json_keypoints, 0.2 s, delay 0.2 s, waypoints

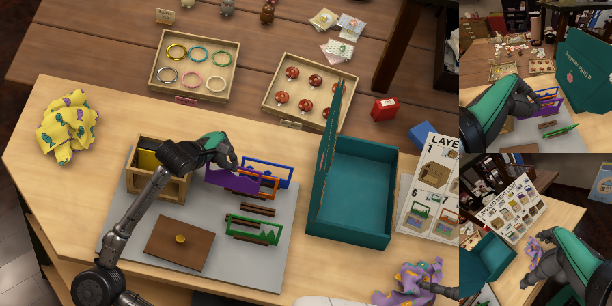R 418 -143 299, 42 63 -65, 62 -73 -31, 96, tips 15 -12 123, 21 106 124, 4 106 125, -13 107 122, -28 104 102. L 492 381 256, 18 -54 -82, -95 -32 0, 0, tips 15 -39 125, 16 -53 126, 6 -44 67, -9 -41 60, -21 -40 54. Base. Camera -384 110 1694, 52 17 -84, 43 -90 9
{"right": {"points": [367.5, -218.4, 376.9, 382.2, -100.5, 316.6, 453.6, -184.7, 280.9], "thumb": [14.9, -12.0, 123.1], "index": [21.1, 105.6, 124.2], "middle": [3.9, 106.3, 125.3], "ring": [-12.6, 106.7, 121.6], "little": [-28.1, 104.4, 102.2]}, "left": {"points": [470.6, 446.4, 354.6, 482.8, 378.2, 256.1, 501.8, 384.5, 256.1], "thumb": [14.8, -39.4, 124.7], "index": [16.3, -53.1, 126.0], "middle": [6.2, -43.7, 67.0], "ring": [-9.4, -41.0, 60.1], "little": [-21.1, -39.9, 54.4]}, "base": [0.0, 0.0, 0.000]}

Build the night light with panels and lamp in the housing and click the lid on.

{"right": {"points": [367.8, -217.6, 376.9, 382.5, -99.7, 316.5, 453.8, -183.9, 280.8]}, "left": {"points": [475.6, 548.0, 351.7, 487.5, 479.5, 253.4, 506.9, 485.9, 253.4], "thumb": [15.9, -45.8, 122.0], "index": [17.4, -46.2, 123.3], "middle": [6.2, -43.6, 67.6], "ring": [-10.4, -41.9, 59.2], "little": [-20.7, -40.0, 54.2]}, "base": [-0.1, 0.1, 0.000]}
